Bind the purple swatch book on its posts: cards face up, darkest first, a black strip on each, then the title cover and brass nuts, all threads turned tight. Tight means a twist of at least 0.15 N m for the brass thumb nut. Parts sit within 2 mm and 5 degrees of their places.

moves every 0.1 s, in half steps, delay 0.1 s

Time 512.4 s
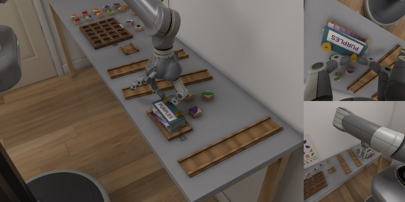C541 R503664438500600500422500562016t500477659i530625657m500517661r470626655e434547490

R498500499500450500500t500495500m500505500
R499500497499412502500t500494500m500509500
R499500497499394502500t500497499m500507499r500499501
R501500498502390501500m500504499
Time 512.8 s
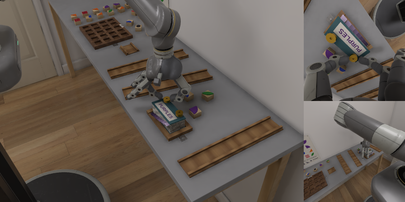C541 R503664438500600499400500510029t500472659i530621660m500524661r470626656e436540485

R501498498502388501500i500504496
R501498498500388500500
R501500498500390500500i500505496
R501500498500390500500
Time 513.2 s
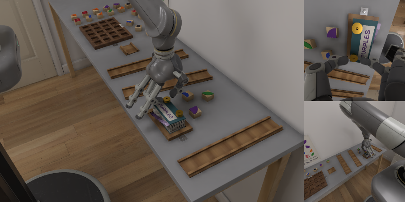C541 R503664437500600500428500431030t500472658i530622660m500525661r470625656e439530475

R501498498500390500500t500501500i500503497
R501498498500390500500
R500500500500390500500
R500500500500390500500e510476455
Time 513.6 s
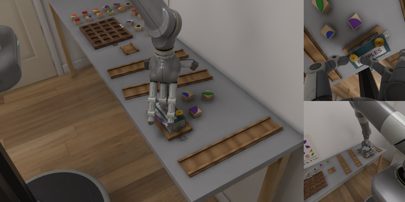C541 R504664437500600500505500400029t500473658i530625657m500525660r470625656e441523464

R500500500502390501500
R502500501502390501500
R502498501500390500500
R500498500500390500500
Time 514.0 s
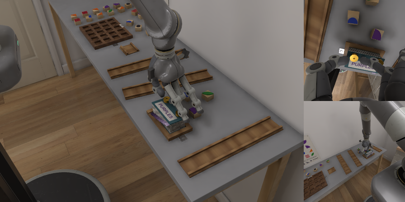C541 R504664437500600500578500438029t500473658i530625657m500525660r470625656e443518453

R499500502500390500500
R500500500500390500500
R500500500500390500500
R499500502500390500500
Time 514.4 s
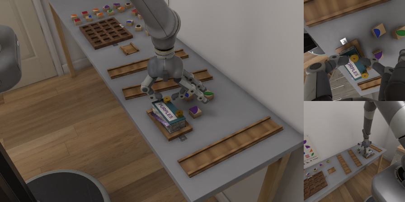C541 R504664438501600500598499519029t500473658i530625657m500525660r470625656e445515442

R499500502499390502500
R499500502499390502500
R500500500502390501500
R498500499502390501500
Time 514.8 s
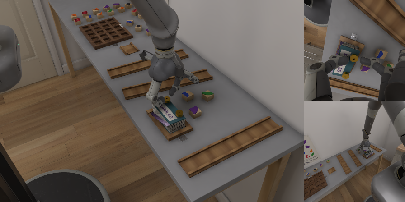C541 R504664438500600500550500586029t500473658i530625657m500525660r470625656e446515432

R498500499500392500500e505500464
R499500502500390500500
R499500502500390500500
R499500497500390500500
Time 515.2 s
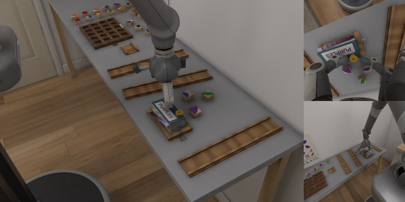C541 R504664438500600500458500591029t500473658i530625657m500525660r470625656e447515423

R498500496500390500500
R498500499500390500500
R500500500500390500500
R500500500500396500500
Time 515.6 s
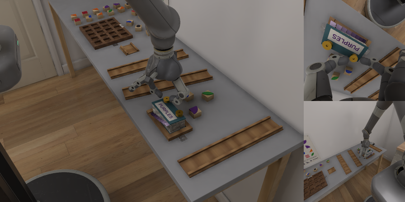C541 R503664438500600500408500538029t500473658i530625657m500525660r470625656e448517413

R499500497500434500500
R498500499500476500500
hold
hold
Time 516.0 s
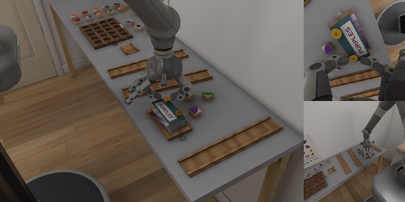C541 R503664438500600500400500508029t500473658i530625657m500525660r470625656e448517409

Rt500503500m500496500
Rt500505500m500494500
hold
Rt500504500m500494499
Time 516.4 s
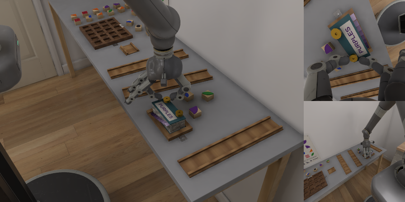C541 R503664438500600500400500509021t500476658i530625657m500521661r470625656e448517409

R500500500t500498500m500494500
Rm500495500
Rm500495500
Rt500505498i500497502m500494496r500497503
Rt500511495i500493506m500486491r500494505
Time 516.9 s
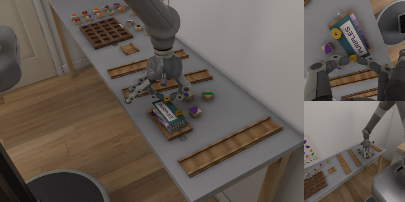C541 R503664438500600500400500509017t500475658i530625657m500515661r470625656e448517410

Rt500516492i500493506m500480486r500493506
R500500500500504500500t500515492i500492506m500479486r500492506
R500500500500526500500t500516492i500492506m500477485r500492506
R500500500499552502500i500492506r500492506
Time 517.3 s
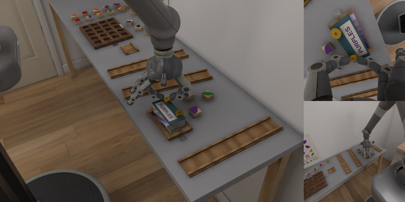C541 R503664438501600500401501513016t500476658i530616664m500516660r470617663e448517410

R500500500499566502500i500492505r500492505
R500502500500568500500i500492505r500492505e497494530
R500502500500568500500i500492505r500492505
R500502500500568500500i500492505r500492505
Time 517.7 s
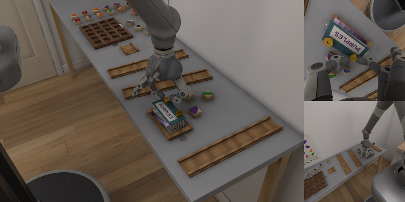C541 R504664438500600500419500558016t500477658i530607670m500516661r470607670e447516417

R500502500500568500500i500492504r500492505
R500502500500568500500i500494503m500476485r500492504
R500502500500568500500i500495502
R498502499502568501500
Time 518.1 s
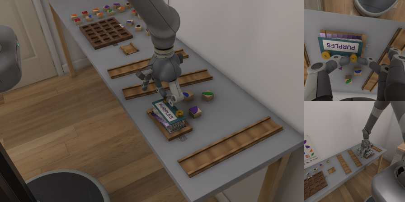C541 R504664438500600500465501594016t500477658i530598675m500516661r470597676e447515422

R498502499502566501500i500497501r500498501
R498502499500568500500
R498502499500568500500
R498502499500568500500
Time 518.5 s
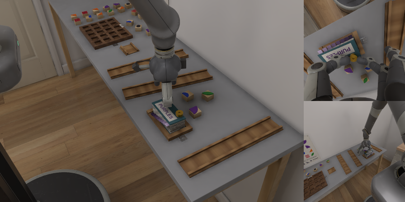C541 R504664438500600500510500599016t500477658i530595676m500516661r470595676e446515428

R499502497500568500500
R499502497500568500500
R499502497500568500500e497502533
R499502497500564500500
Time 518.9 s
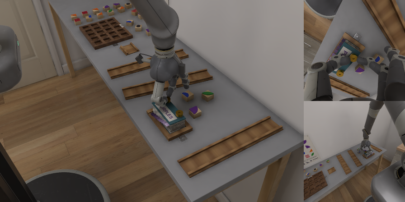C541 R504664438501600500558500581016t500477658i530595676m500516661r470595676e446515434

R498502499500542500500
hold
hold
hold
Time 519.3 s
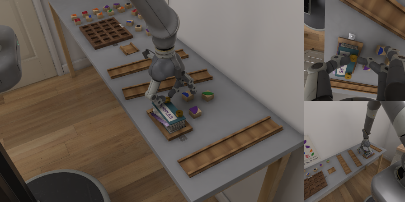C541 R504664438501600500577500564016t500477658i530595676m500517661r470595676e445515437

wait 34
R498502499501518503500
R498502499501538503500
R498502499500546500500
R498502499500542500500
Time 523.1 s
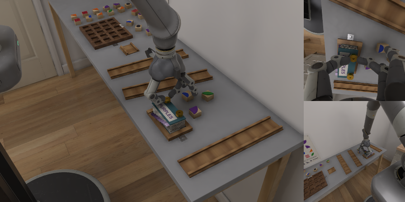C541 R505664438500600500587500549016t500477658i530595676m500516661r470595676e445515439

R498502499500526500500
hold
hold
R498502499500500500500
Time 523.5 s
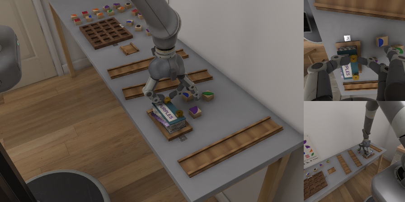C541 R505664438500600500594500534016t500477658i530595676m500516661r470595676e445515440

hold
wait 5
R498502499500518500500
R498502499500538500500
R498502499500546500500
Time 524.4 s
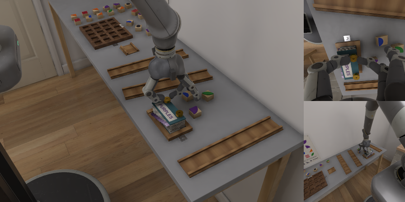C541 R505664438500600500597500525016t500477658i530595676m500516661r470595676e445516442

R498502499500544500500
R498502499500526500500
hold
hold
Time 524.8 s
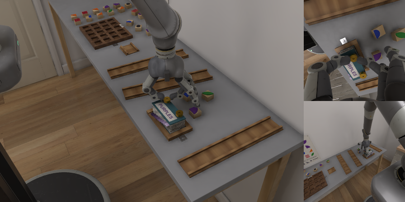C541 R505664438500600500600500500016t500477658i530595676m500516661r470595676e445516444

hold
hold
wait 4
R498502499500520500500
R498502499500540500500
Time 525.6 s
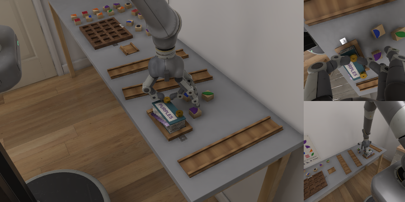C541 R505664438500600500600500494016t500477658i530595676m500516661r470595676e445516445

R498500499500546500500
R498500499500542500500
R497502501500526500500
R497502501
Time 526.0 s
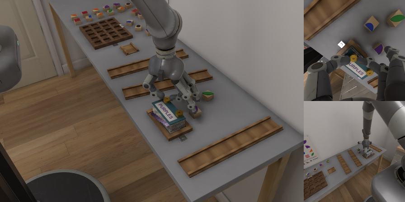C541 R505664437500600500594500466016t500477658i530595676m500516661r470595676e444517449

hold
hold
hold
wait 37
R498500499500504500500t500511494m500482490
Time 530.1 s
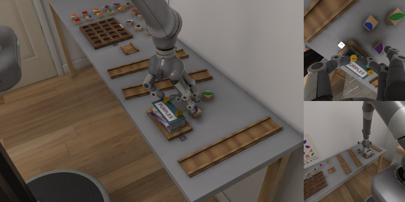C541 R505664438500600500594500465016t500477658i530595676m500516661r470595676e444517449

R498500499500506500500t500503499m500494498
R498502499500500500500t500499500m500501500
R498502499500488500500t500497500m500502500
R498502499500450500500t500496500m500504500
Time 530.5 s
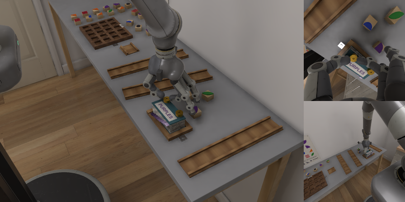C541 R504664438500600500594500467017t500477658i530595676m500517661r470595676e444517448

R499500502500412500500t500495500i500502499m500506500r500502499
R499498502500394500500i500514492m500509499r500515492
R499498502500392500500i500520489m500506499r500522487
R499500502500394500500t500500499i500518489m500503499r500522486
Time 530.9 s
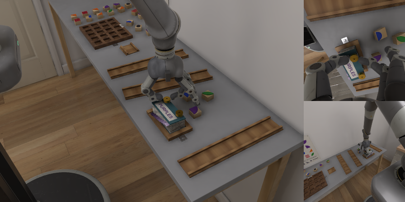C541 R504664438500600500595500530028t500473658i530602672m500524661r470603673e445515439

R498500499499394502500i500513491r500514489e507498463
R498500499499392502500i500511492r500509493
R499500502500400500500r500505495
R500500500500440500500i500506495r500504497
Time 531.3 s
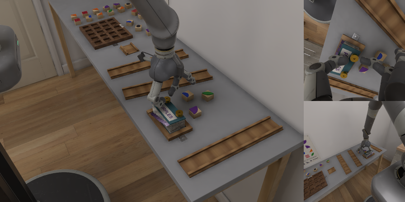C541 R504664438500600500535500594029t500473657i530622659m500525660r470624658e446515430

Rt500500501i500502498
Rr500504496
Rr500503497
R500500500502500501500t500504500m500496500r500502498
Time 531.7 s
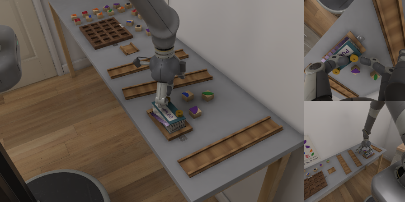C541 R504664438500600499527501596029t500473658i530624657m500525660r470623659e447515429

Rt500505500m500495500
Rm500495500
Rt500504500m500495500
Rm500495500
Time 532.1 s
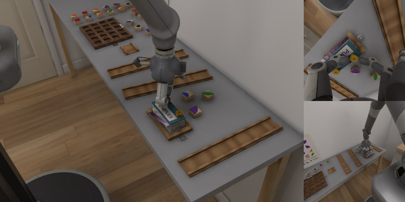C541 R504664438500600500527500596020t500477658i530624657m500521660r470622660e447515429

Rt500503500m500495500
Rt500498500m500495500
Rt500504497i500498502m500492496r500501499
Rt500509494i500493506m500485491r500498502
Rt500514491m500479486r500494505
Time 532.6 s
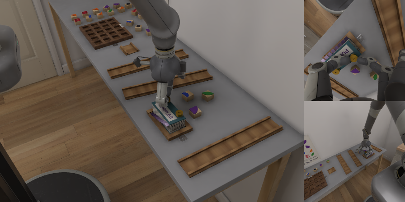C541 R504664438500600500527500596016t500477658i530624658m500517661r470621660e447515429

R498500499500504500500t500514492i500492506r500492506
R500500500500520500500t500516492i500492506m500477486r500492506
R500500500500536500500i500492506r500494504
R501500498498544499500i500492505r500498501
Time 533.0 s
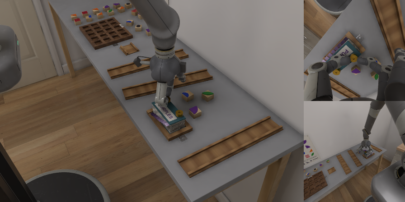C541 R504664438500600500537500593016t500478658i530614666m500517660r470610669e446515430

R498500499500542500500i500492505
R498500499500528500500t500515491i500492505r500502498
Ri500492505
Ri500492504
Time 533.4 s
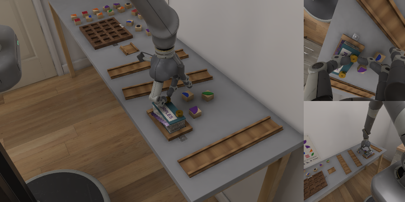C541 R504664438500600500558500581016t500478659i530604672m500518661r470603673e446515433

hold
hold
Rt500508496i500501500m500487494r500503498
Rt500499500i500503499m500499500r500501500
Rt500498500m500501500
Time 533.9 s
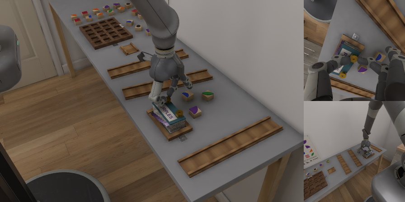C541 R504664438500600500558500581016t500478659i530599675m500518661r470601674e446515433

Rt500497500m500503500
Rt500495500m500504500
Rt500492500i500507496m500509500r500507496
Rt500487500i500515491m500515500r500513491
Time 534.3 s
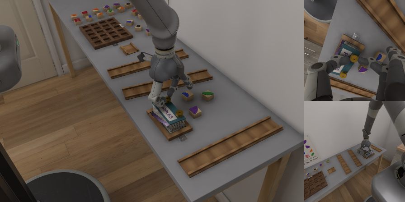C541 R504664438500600500558500581023t500475659i530600674m500521661r470603674e446515433

Rt500489501i500518487m500514501r500511492
Ri500515488r500510493
R500500500i500509492m500504500r500511491
Ri500508493m500501500r500510492
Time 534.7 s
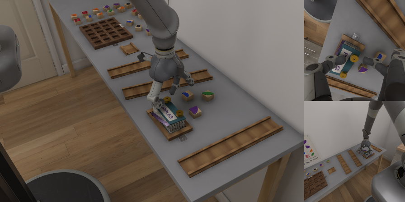C541 R504664438500600500558500581048t500464659i530616665m500535662r470616665e446515433

Rt500499500r500507494
R500492500i500507494
R500478500r500501499
R498458499
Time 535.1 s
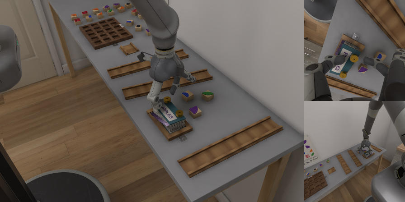C541 R504662438500600500558500581050t500462660i530622660m500536662r470623658e445513433

R496436500i500504497r500502498
R485420498
R468412496
R457424494i500501499
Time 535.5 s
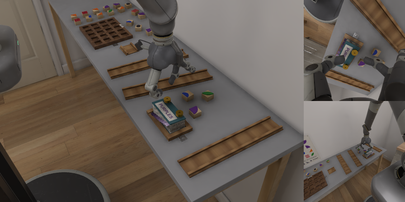C541 R502648438500600500558500581050t500462659i530624657m500536662r470623659e434502431

R459444495
R470470497
R487488499
hold
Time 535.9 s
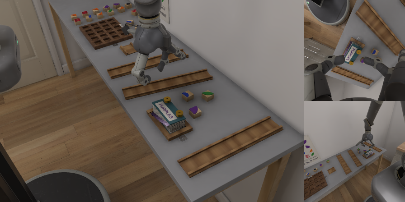C541 R494637437500600500558500581050t500462659i530625657m500536662r470623659e426496430

hold
hold
hold
hold
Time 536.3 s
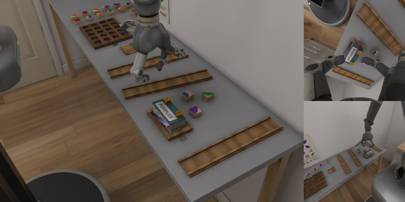C541 R494637437500600500558500581050t500462659i530625657m500536662r470623659e426496431

hold
hold
hold
hold
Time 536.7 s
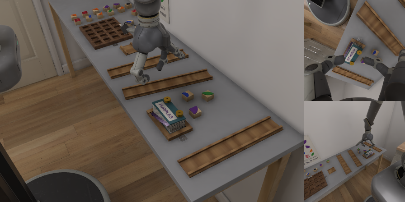C541 R494637437500600500558500581050t500462659i530625657m500536662r470623659e426496431

hold
hold
hold
hold
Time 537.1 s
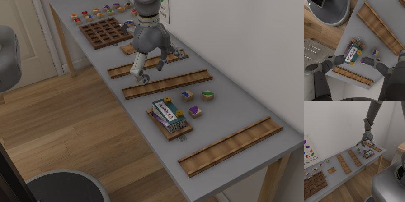C541 R494637437500600500558500581050t500462659i530625657m500536662r470623659e426496431

done
